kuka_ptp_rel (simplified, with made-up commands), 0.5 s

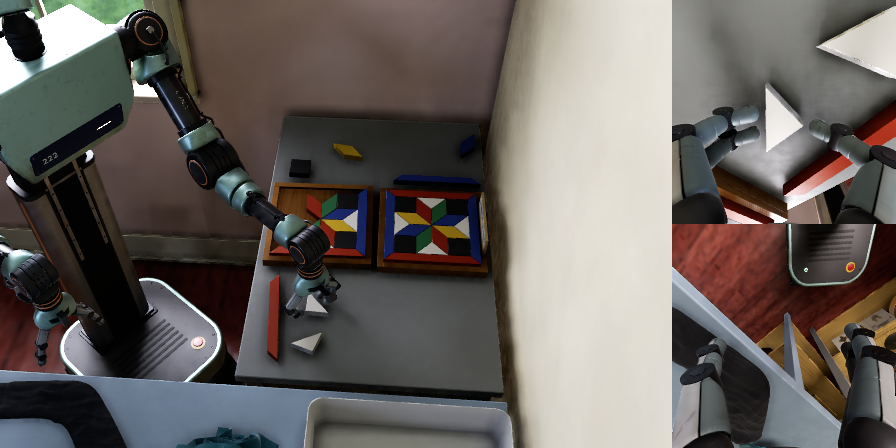R joints -27 3 135 3 -108 -88, 262 -244 49, 0 0 -100, 0 100 0, 126, tips 0 -75 146, 12 74 147, -12 74 147. L joints 38 -5 51 -4 -90 82, 606 192 13, 0 0 -100, -19 -98 0, 50, tips 0 34 131, 12 -33 132, -12 -33 132. Torso joints 765. Base. Camera 1277 -474 1402, -44 49 -75, 75 66 -1

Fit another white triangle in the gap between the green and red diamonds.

R: PTP_REL {A1 0.02, A2 -0.07, A3 0.00, A4 -0.07, A5 -0.02, A6 -0.05}
L: PTP_REL {A1 0.09, A2 0.04, A3 -0.63, A4 0.05, A5 0.54, A6 0.01}
L: GRIP(37.8)
L: SET_thumb({thumb_x 0.0, thumb_y -3.6, thumb_z -1.1})
L: SET_index({index_x 0.0, index_y 7.4, index_z -0.1})
L: SET_middle({middle_x 0.0, middle_y 7.5, middle_z -0.1})
